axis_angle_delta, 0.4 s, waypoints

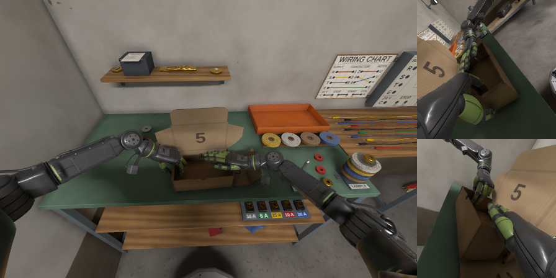R 492 -78 11, 1 53 -85, 39 78 49, 28, tips 52 105 74, 27 143 97, 4 153 102, -17 145 98, -39 122 87. L 486 115 46, 3 -8 -100, -8 99 -9, 23, tips 15 -28 124, 24 -66 125, 6 -66 125, -10 -41 59, -22 -40 55. Base. Camera 101 -3 594, 72 -3 -69, -5 -100 0

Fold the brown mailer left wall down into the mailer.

right position: -0.2 0.0 -1.3; rotation: 0.61 0.79 0.02 1.2; gripper: 2.9; thumb: 0.1 -0.1 0.0; index: -0.1 0.1 -0.1; middle: 0.0 0.0 0.0; ring: -0.1 0.0 0.1; little: -0.1 0.1 -0.1
left position: 0.0 0.1 0.3; rotation: -1.00 0.04 -0.01 9.1; gripper: 2.6; thumb: 0.0 0.2 0.0; index: 0.0 -0.1 0.0; middle: 0.0 -0.1 0.0; ring: 0.0 0.1 0.8; little: 0.0 0.0 0.2
base: 0.0 0.0 0.0
